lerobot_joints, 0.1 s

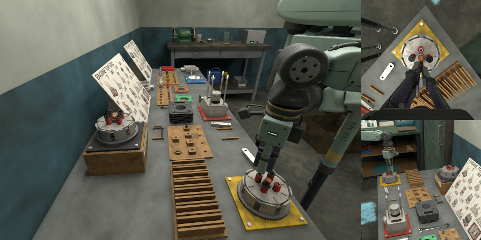R joints -78 110 70 134 -118 -89 -160, 539 23 115, 0 0 -100, 98 18 0, 5. Torso joints 595. Base. Camera 903 116 431, -58 -64 -51, -75 67 1
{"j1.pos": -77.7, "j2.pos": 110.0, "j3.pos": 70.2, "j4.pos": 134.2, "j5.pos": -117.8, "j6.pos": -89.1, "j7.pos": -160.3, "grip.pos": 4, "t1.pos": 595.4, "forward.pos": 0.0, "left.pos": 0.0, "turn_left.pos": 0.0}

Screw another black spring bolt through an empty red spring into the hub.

{"j1.pos": -77.7, "j2.pos": 109.8, "j3.pos": 70.6, "j4.pos": 134.4, "j5.pos": -117.3, "j6.pos": -88.9, "j7.pos": -160.4, "grip.pos": 0, "t1.pos": 595.4, "forward.pos": -0.1, "left.pos": 0.0, "turn_left.pos": 0.0}
